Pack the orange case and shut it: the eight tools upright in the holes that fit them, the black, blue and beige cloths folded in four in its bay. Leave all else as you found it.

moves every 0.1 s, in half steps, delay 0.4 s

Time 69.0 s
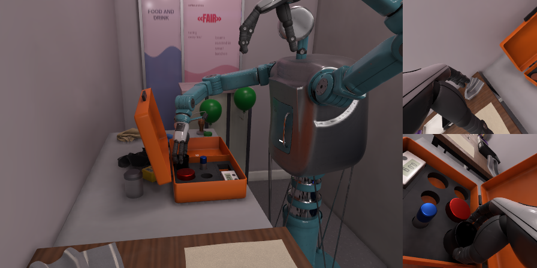C518 R482613522500600500476500403050t515512624i521578625m503577625e515555611 L540505426500600500599500515096t515512623i521394624m504394625e621499421

hold
hold
hold
hold
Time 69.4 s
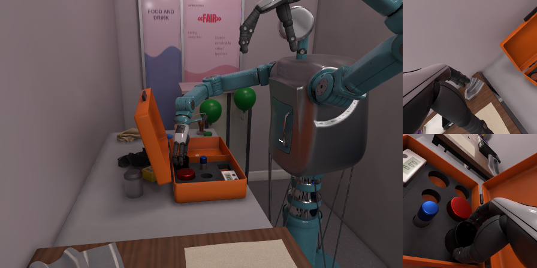C518 R482615522500600500476500403050t515512625i521578625m503577625e515556611 L540504426500600500599500515096t515512623i521394624m504394625e621499421

hold
Rt500512499i500493499m501496500
Rt500505500i500497500m500499500
Rt500499500i500501500m500501500
Rt500499500i500501500
Rt500498500i500502500m500502500
Rt500498500i500502500m500502500
R500500502t500496500i500505500m500505500
Ri500506500m500506500
R500500500t500498500i500504500m501505500
hold
Rt500500499
hold
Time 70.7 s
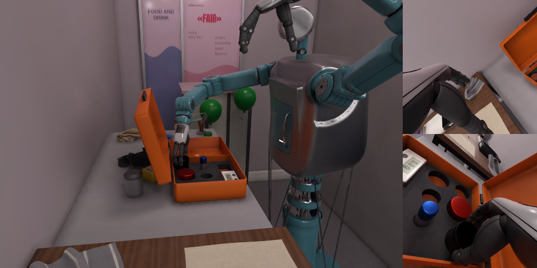C518 R482615523500600500476500403059t515508625i521583626m503582625e515556611 L540505426500600500599500515096t515512623i521394624m504394625e621499421

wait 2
R500498500t500500501
R500486500
R500470500
R500460500
R500460500
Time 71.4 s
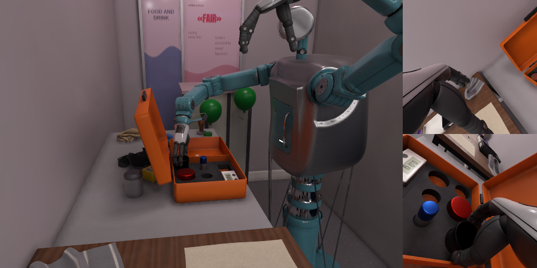C518 R482615523500600500476500403063t515508624i521585626m504586625e515556611 L540505426500600500599500515096t515512623i521394624m504394625e621499421

R500472500
hold
hold
hold
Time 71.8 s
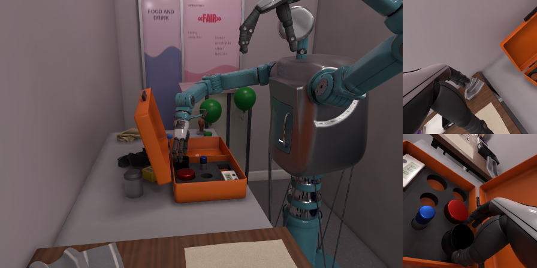C518 R482609523500600500476500403063t515507625i521585626m504586625e515554612 L540504426500600500599500515096t515512623i521394624m504394625e621499421

R502486518
R504470538
R506460560500506500500
R509462576500512500500e515472573
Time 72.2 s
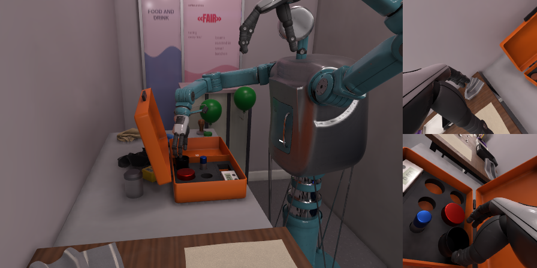C518 R482606523500600500476500403063t515508625i521585626m504586625e514552612 L540505426500600500599500515096t515512623i521394624m504394625e621499421

R509474588500520500500
R509488596500530500500
R510498600500536498500
R510498602500536498500
